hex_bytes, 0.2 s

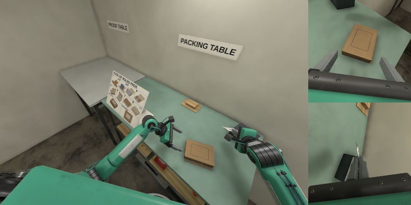R 431 520 316, 22 57 79, 10 -82 57, 0. L 144 577 298, 80 58 -14, -16 -1 -99, 100. Base. Camera 1592, 0 69 72, 100 0 0

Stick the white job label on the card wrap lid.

8AA7C27B77FF9816E9FFF80080080080080080016C800800800
